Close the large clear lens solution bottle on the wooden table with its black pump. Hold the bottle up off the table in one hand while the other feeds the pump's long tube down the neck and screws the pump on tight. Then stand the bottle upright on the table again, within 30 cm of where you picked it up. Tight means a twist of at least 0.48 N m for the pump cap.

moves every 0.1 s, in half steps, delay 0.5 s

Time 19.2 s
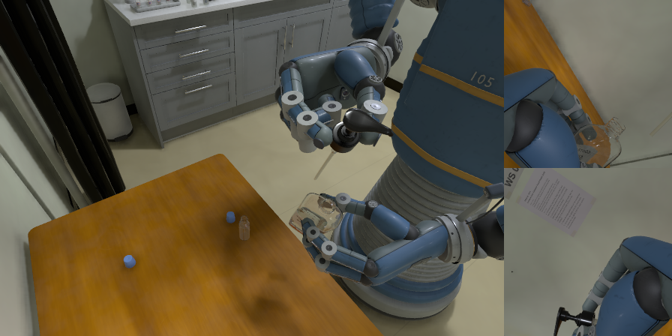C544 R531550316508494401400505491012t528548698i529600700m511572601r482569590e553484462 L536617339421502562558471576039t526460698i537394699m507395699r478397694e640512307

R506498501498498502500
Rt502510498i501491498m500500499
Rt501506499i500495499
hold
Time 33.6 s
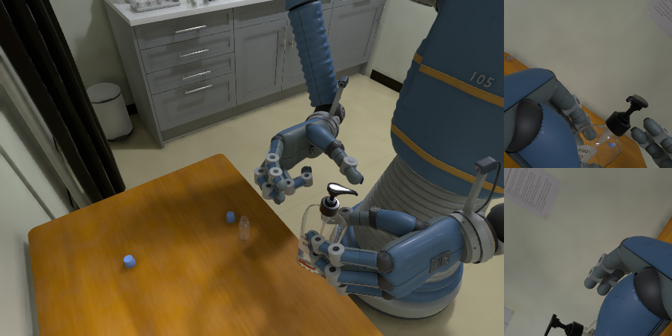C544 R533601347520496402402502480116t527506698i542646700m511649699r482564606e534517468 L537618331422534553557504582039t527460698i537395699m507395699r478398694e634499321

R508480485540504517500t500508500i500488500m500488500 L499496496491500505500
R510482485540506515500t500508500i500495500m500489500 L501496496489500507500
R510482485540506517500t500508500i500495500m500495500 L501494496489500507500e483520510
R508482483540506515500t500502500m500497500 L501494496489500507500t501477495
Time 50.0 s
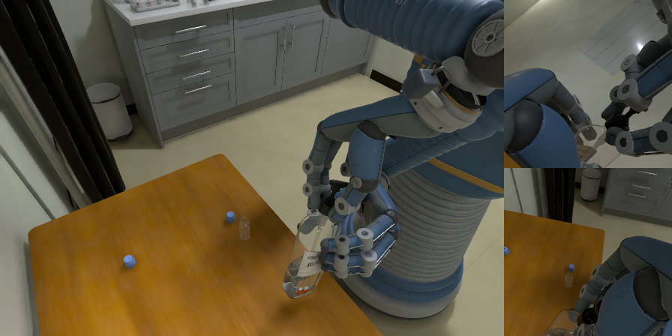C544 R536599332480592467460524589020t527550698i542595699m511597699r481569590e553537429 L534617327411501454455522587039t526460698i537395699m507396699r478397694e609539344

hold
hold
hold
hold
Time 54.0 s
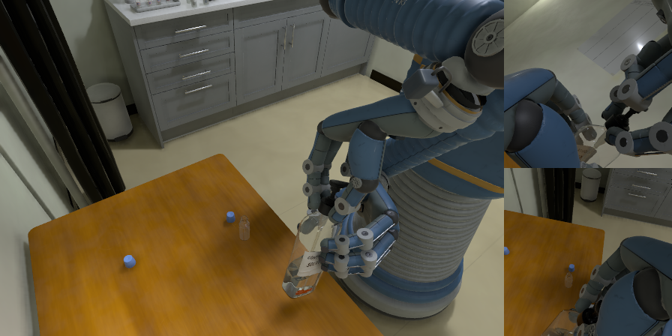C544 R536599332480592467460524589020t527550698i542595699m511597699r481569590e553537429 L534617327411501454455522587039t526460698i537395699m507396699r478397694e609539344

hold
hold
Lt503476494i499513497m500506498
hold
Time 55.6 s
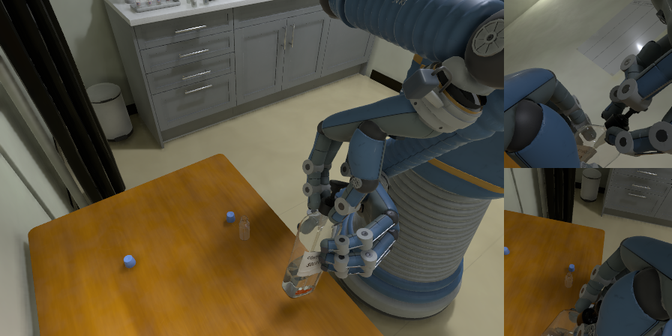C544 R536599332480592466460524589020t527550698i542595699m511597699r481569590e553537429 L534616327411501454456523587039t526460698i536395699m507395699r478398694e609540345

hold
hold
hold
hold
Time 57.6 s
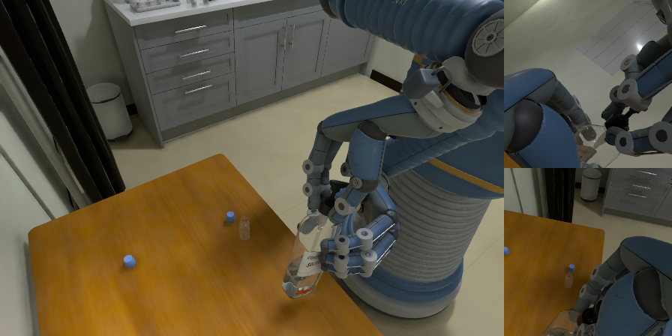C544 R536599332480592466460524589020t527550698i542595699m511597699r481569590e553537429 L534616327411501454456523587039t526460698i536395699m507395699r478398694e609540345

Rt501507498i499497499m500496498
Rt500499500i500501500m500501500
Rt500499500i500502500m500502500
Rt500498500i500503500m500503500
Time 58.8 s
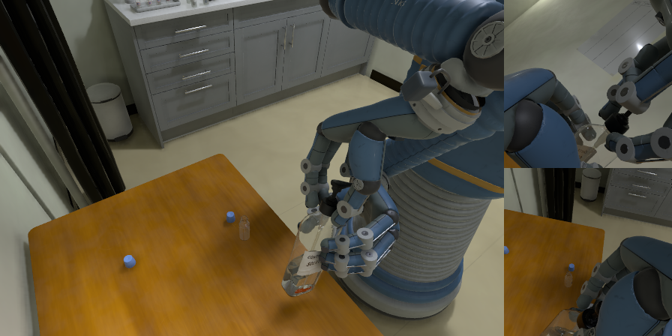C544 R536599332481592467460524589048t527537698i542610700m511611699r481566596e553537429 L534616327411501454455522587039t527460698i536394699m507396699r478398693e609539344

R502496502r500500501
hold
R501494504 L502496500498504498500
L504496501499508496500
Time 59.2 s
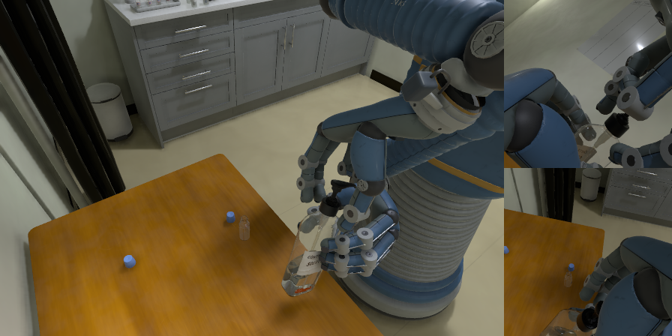C544 R536599332481592467460524589067t527528698i542620700m511621699r481565605e553537429 L534616327411501454455522587039t527460698i536394699m507396699r478398693e609539345

R503494504 L504494497497516494500
R503494504 L504494497495522491500
R503494504 L505492493493532489500t501476494i501514496r500501500
L505494493492538487500
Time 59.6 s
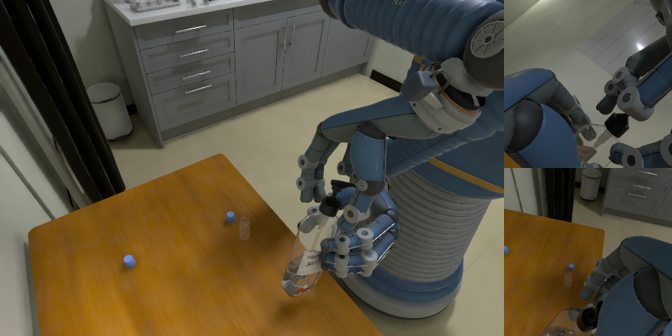C544 R536599332481592467460524589067t527529698i542620700m511621699r481564606e553537429 L534616327411501454456522587039t527460698i536394699m507396699r478398693e609539344

R501494504 L505492491490542485500
R503494504500498500500 L503492490490542485500
R503494504503482506500e497474510 L504492488490542483500
R505494505506462515500e494444517 L504492488490542483500
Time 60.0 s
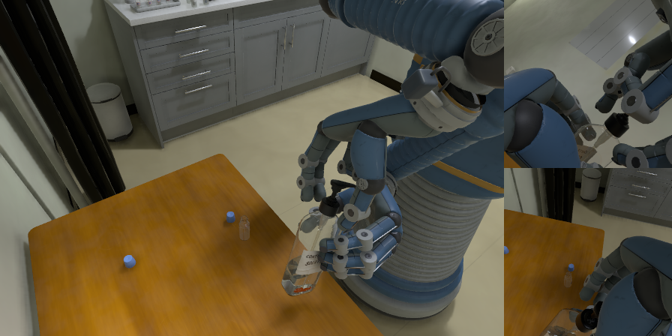C544 R536599332481592467460524589067t527529698i542620700m511621699r481564606e552537429 L534616327407504464466526590039t527460698i536394699m507396699r478398693e611535343

R503494504513432526500e485420536 L503492490490542483500
R503494506520408535500 L503490490490542483500
R499496506525388540500e467428566 L501490492490542483500
R501498506528378544500e459440579 L499490492490542483500
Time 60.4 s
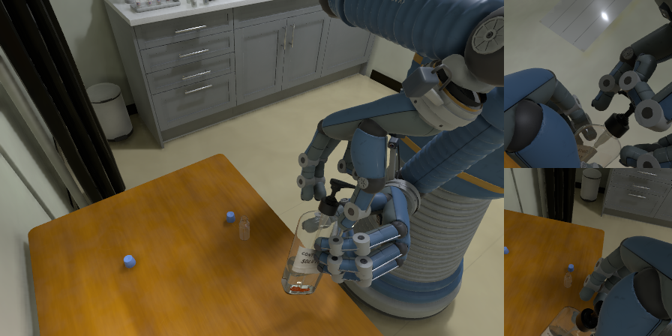C544 R536598333481592467459524588067t527529698i542620700m511621699r481564606e552536429 L534616326401510486490532594039t527460698i537394699m507395699r478397694e613526341

R501498506530374546500 L499490492490542483500
R503496506528372546500e449452608 L499492490488542482500e510466501
R503496506528372546500 L499490490490538485500e510472501
R505496507528370546500 L499492492490534487500e506480503
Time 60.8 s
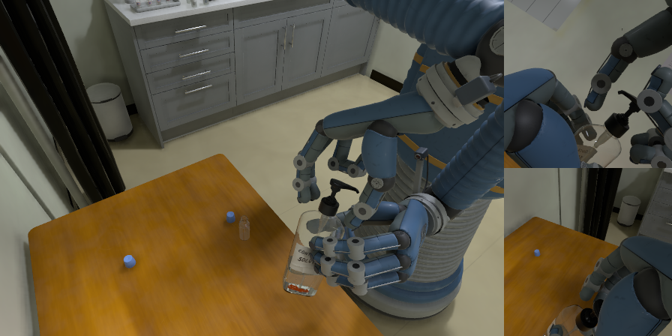C544 R537598332480592466424507564067t527529698i542620700m511621699r481564606e549523437 L534616326402519509515537592039t527460698i537394699m507395699r478397694e615518340

R505496507528370546500 L499492496491526489500
R505494507526370546500 L500494498493520491500
R505494507524376544500
R503494506523382541500
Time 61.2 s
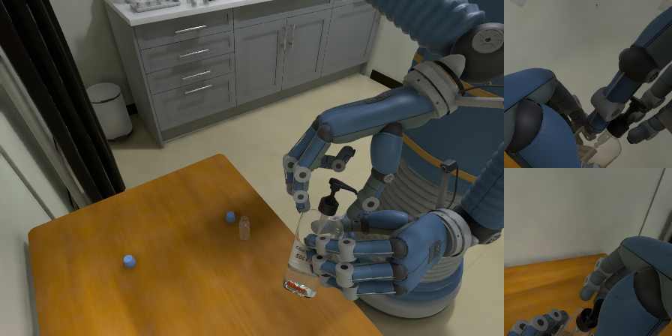C544 R536598332480592467402479501067t527529698i542620700m511621699r481565606e542514452 L534616325409528531540539583039t527460698i537394699m507395699r478397694e617511340

R503494504521388539500 L502494500
R501494504520394535500
R501492504518400533500e526438518 L502496500
R500490502516406530500e545422482
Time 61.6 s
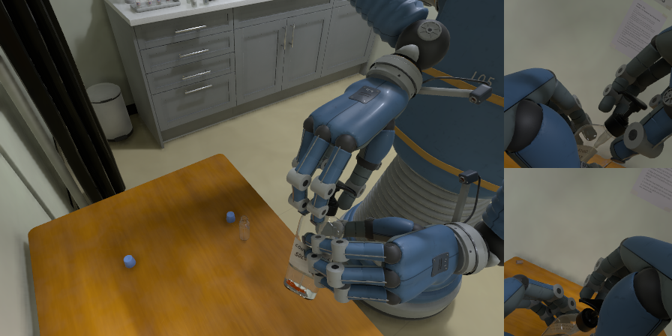C544 R536599333480593468432463436067t527529698i542620700m511621699r481565606e536507472 L534616325415534541553539576039t527460698i537394699m507395699r478397694e618509340

R500488500514412530500 L502496500500500500500
R498486498512418530500
R497484496514416532500e591420389
R496486497518412535500 Lt500476494r500502500
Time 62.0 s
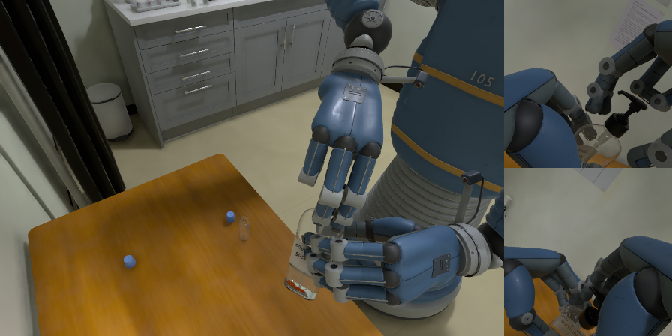C544 R537599333480593468487466407067t527529698i542620700m511621699r481565606e537499482 L534615325416534541553539575039t527460698i537394699m507395699r478397694e619508340

R498490502521404537500
R499496504527394542500e563508361
R499498504528386544500 Lm501506498r500504499
R500498502530378548500 L502496502
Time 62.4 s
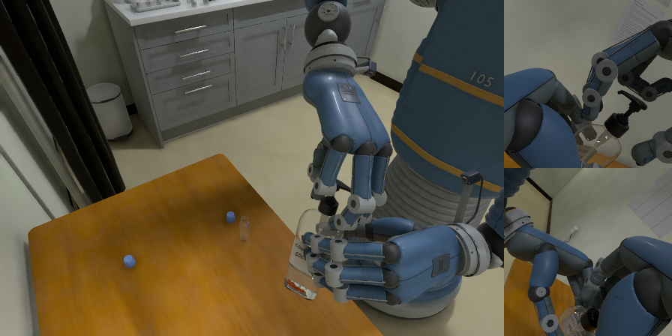C544 R537599333480592465537474411067t527529698i542620700m511621699r481565606e547485474 L534615325416534542553539575039t527460698i537394699m507395699r478397694e619508340

R500500502532376551500
R502498500532374551500
R502498500530376550500
R504494499526392544500
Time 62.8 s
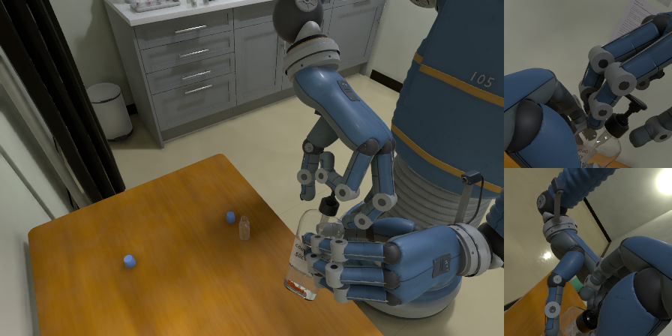C544 R537598333481591464582494443067t527529698i542620700m511621699r481565606e557482457 L534615325416534541553539575039t527460698i537394699m507395699r478397694e619508340

R508494497522412535500
R508494497515444524500
R506496497
L499496504
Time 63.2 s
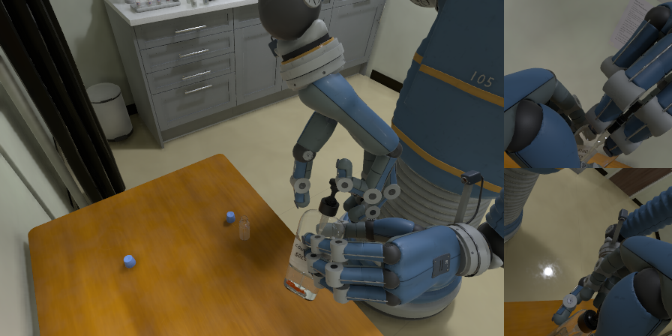C544 R536598334482592464597522507067t527529698i542620700m511621699r481565606e568490435 L534616325416535541553539575039t527460698i537394699m507395699r478398694e619508340

hold
hold
hold
hold
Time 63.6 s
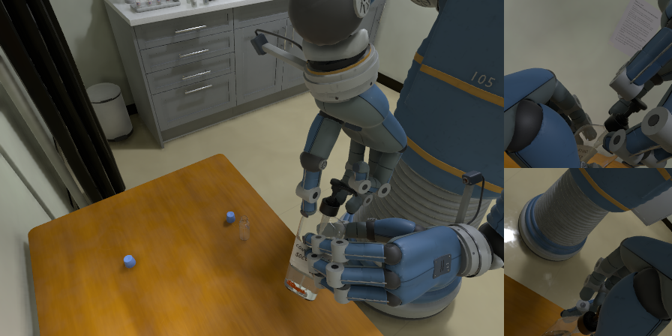C544 R537598333482592466582533546067t527529698i542620700m511621699r481565606e580494422 L534615325416534541553539575039t527460698i537394699m507395699r478398694e619508340

hold
hold
L499494504
hold
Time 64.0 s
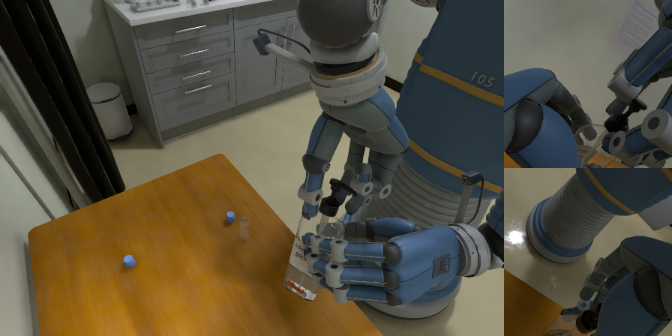C544 R537598333481592466582534547067t527529698i542620700m511621699r481565606e581495421 L534615325416534541553539575039t527460698i537394699m507395699r478398694e619508340

hold
L499496504
hold
hold
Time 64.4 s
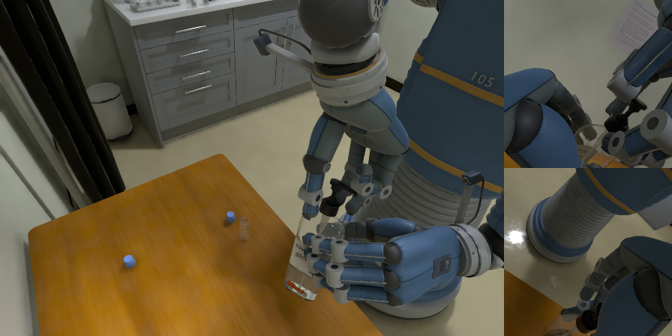C544 R537598333481592466582534547067t527529698i542620700m511621699r481565606e581495421 L534615325416534541553539575039t527460698i537394699m507395699r478398694e619508340

hold
hold
R501498504t500505500i500495500m500495500
R499500504
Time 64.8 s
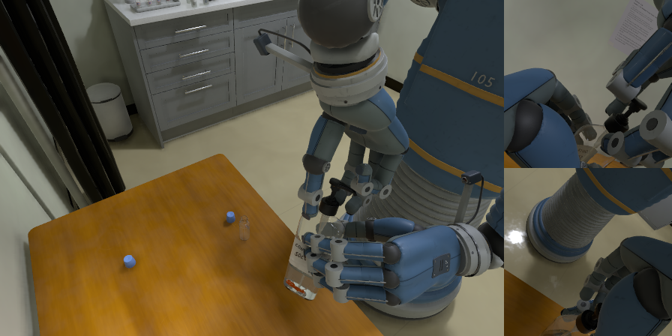C544 R537598333481592466582534547067t527529698i542620700m511621699r481565606e581495421 L534615325416534542553539575039t527460698i537394699m507395699r478398694e619508340

R497502504t500505500i500495500m500495500
Rt500504500i500496500m500495500
Rt500504500i500496500m500495500
Rt499504500i500496500m500495500
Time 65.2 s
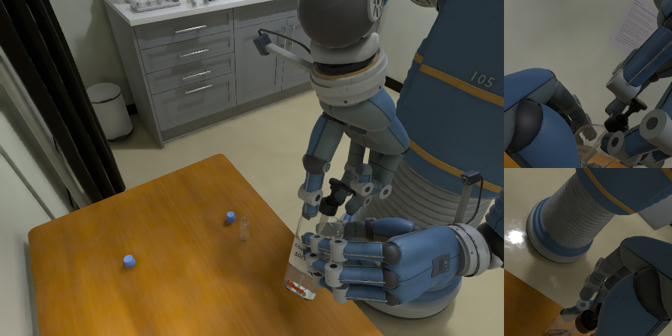C544 R537598333481592466582534547064t527530698i542619700m511620699r481565606e581495421 L534615325416534542553539575039t527460698i537394699m507395699r478398694e619508340

Rt499504500i500496500m500495500
Rt500504500i500496500m500495500
Rt500505500i500496500m500495500
Rt500505500i500496500m500495500
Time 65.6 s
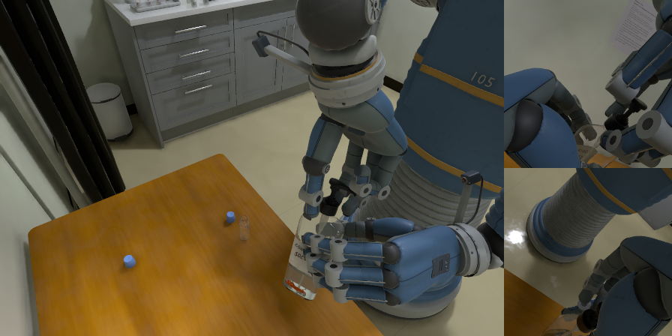C544 R536599333481592466582534547052t527536698i542613700m511613699r481565606e581495420 L534615325416534542553539575039t527460698i537394699m507395699r478398694e619508340

R501498504t500505500i500496500m500495500
Rt500505500i500496500m500495500
Rt500505500i500496500m500495500
Rt500505500i500495500m500495500
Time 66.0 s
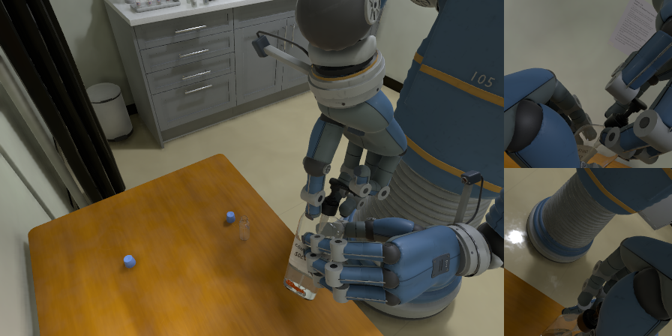C544 R536599333481592466582534547041t527541698i542608700m511606699r481565606e581495420 L534615325416534542553539575039t527460698i537394699m507395699r478398694e619508340

Rt500500499i500495500m500495500
Rt500499500i500495500m500501500
Ri500495500
Ri500495500m500501500
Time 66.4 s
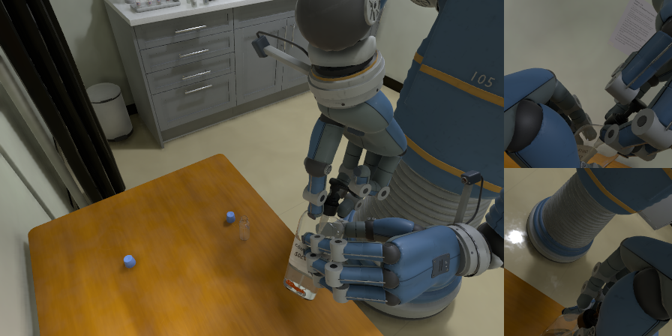C544 R536599333481592466582534547029t527546698i542602700m511600699r481565606e581495420 L534615325416534542553539575039t527460698i537395699m507395699r478398694e619508340

Ri500495500
R501496504498506498500t500505499i500499499m500498499
R501496504495524493500t501512497i499497498m500495498r500501497
R501498504488548482500t501514497i499496498m500495498r500500495
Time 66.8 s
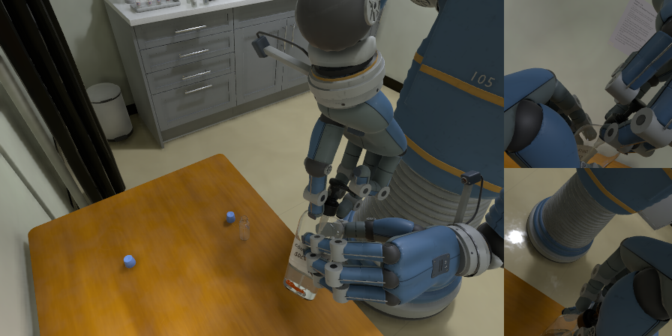C544 R536599333481592466582534547026t527546698i542596700m511599700r481565606e581495420 L534615325416534542553539575039t527460698i537395699m507395699r478398694e619508340

R501498504482578471500t501514497i499494499m500494498r500500495
R501496504477602463500t502515496i498493498m499493497r500500495
R501494504474616456500t503517495i498492497m499492496r500501495
R501494504472622454500t503520494i498491496m499490496r500501496e449444594
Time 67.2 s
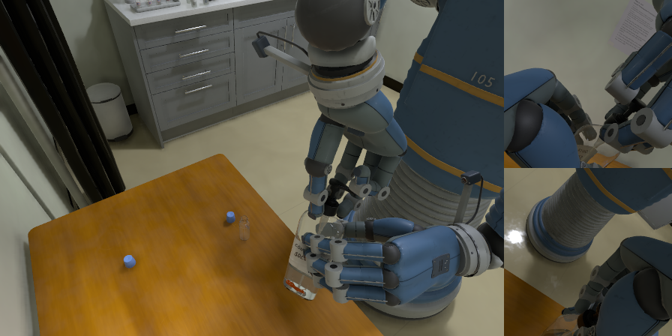C544 R536599332481592466583534544023t526548698i542594699m511598699r481565605e580495421 L534615325416534542553539575039t527460698i537395699m507395699r478398694e619508340

R501492504470624454500t503522493i498490496r500501496
R501494504470624454500t503523493i498489496m500489496r500501496
R501492504470622454500r500501496e445458614
R499494504474616456500t503522494r500501496e430476618
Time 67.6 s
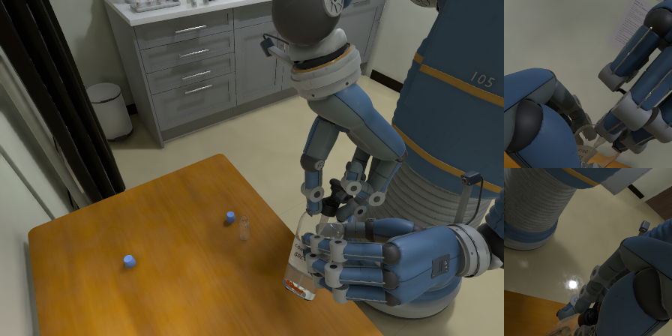C544 R536599332479592467598521499021t526549698i542594699m511598699r481565598e576488430 L534616325416534542553539575039t526460698i537395699m507395699r478397694e619508340

R499494506477600461500
R501496508482578469500r500502498
R501496510488548480500
hold
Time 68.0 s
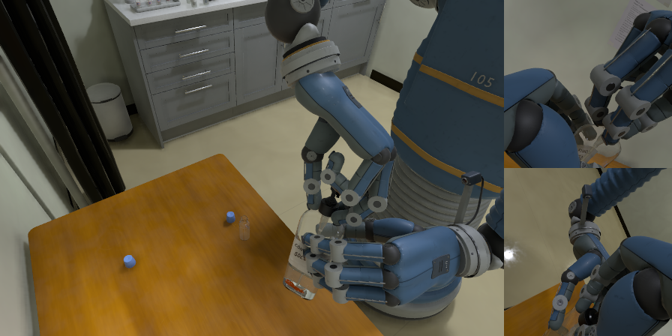C544 R536599332479592466578494437020t526550697i542594699m511598699r481567593e571476446 L534615325416534542553539575039t527459698i537394699m507395699r478398694e619508340

hold
Rt504521494i498489497
Rt503515496i498492498m499491496
hold
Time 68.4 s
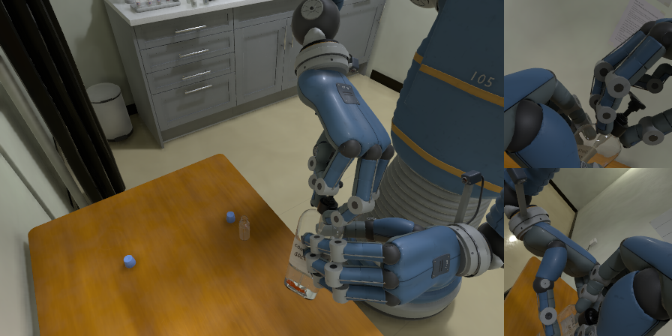C544 R536599332479592467537476410020t526550697i542594699m511598699r481569590e559476464 L534615325416534542553539575039t527459698i537394699m507395699r478398694e619508340

Rt503518495i498490497m499490496
R502496502498502500500t503521494i498488496m499489495
R502496502496508497500t503522494m500488495
R506500501497514496500t503520494i498489496m500489495
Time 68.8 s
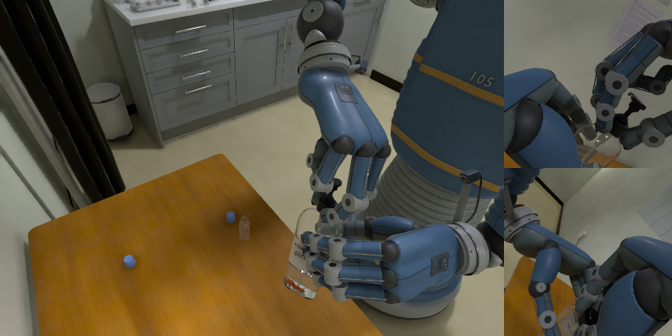C544 R536599333480592467534475409020t526550697i542594700m511598699r481569590e556477467 L534615325416535541553539575039t527459698i537394699m507395699r478398694e619508340

R516506498495518491500
R512502502495520491500t503521494i498488496m499488495
R505498507495524489500
R494494511491528489500
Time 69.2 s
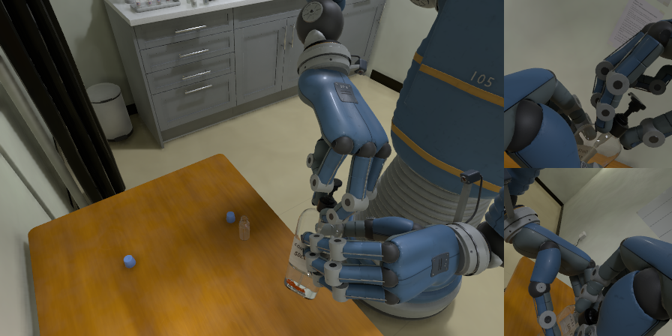C544 R536599332480592466533474409020t526551697i542594700m511598699r481569590e555478467 L534615325416535541553539575039t527459698i537394699m507395699r478398694e619508340

R493492509488534486500
R497494508488538486500 L502494502
R497494504488540486500
R500496502486552482500 Lt500477494i499514496m500505499r501505498
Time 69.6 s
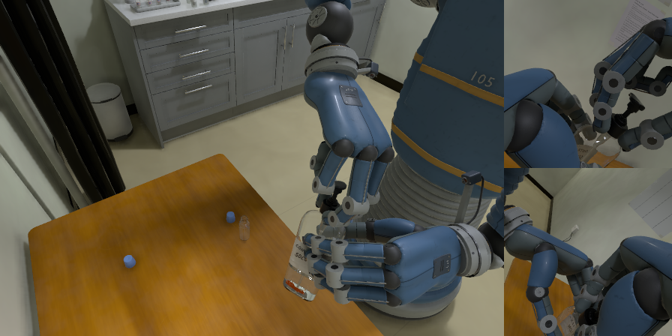C544 R537600332480593468523473406020t526550697i542594699m511598699r481569590e539495480 L534616325416534541553539575039t526460698i537394699m507395699r478397694e619508340

R502496500483570476500
R502496500480584469500
R502494500478592467500 Lr500503499
R502494500480584471500t507521494e506548428
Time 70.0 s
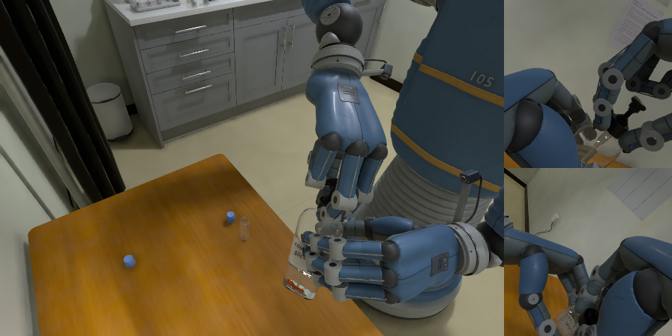C544 R536599333480593468502468405020t526550697i542594699m511598699r481569590e529516489 L534615326416535541553539575039t527460698i537394699m507395699r478398694e619508340

R504494501483570476500
R504496501490548485500t511520495i498492497m499486494
R506494503495528491500t513520495
R504494503t514521494i498492497m499485493 L502498498
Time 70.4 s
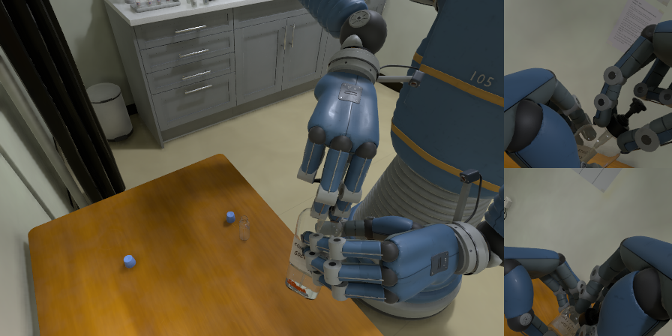C544 R536599333481593467461462416019t522551697i542592699m511599700r481569590e526530487 L534615326416535542554539575039t527460698i536394699m507395700r479397694e619508340

Rt515522494
hold
L502498498m500507497
Rt516522494m499484494
